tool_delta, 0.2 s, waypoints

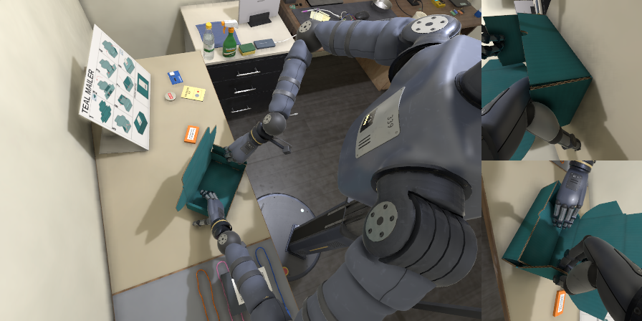R 73 802 409, -30 87 38, -57 15 -81, 0, tips 14 35 125, 21 48 123, 4 52 125, -13 55 123, -28 50 109. L -39 907 223, -71 67 20, -31 -4 -95, 94, tips 15 8 124, 21 -102 124, 4 -101 125, -13 -102 122, -27 -101 104. Base. Camera 1747, 11 90 43, 99 -12 0

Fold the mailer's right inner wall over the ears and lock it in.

R500516498509501501501t506524491i500499499m500498499r502491495l500501500 L511506510496500504497t500500500i511507501m500500500r500501500l500500500
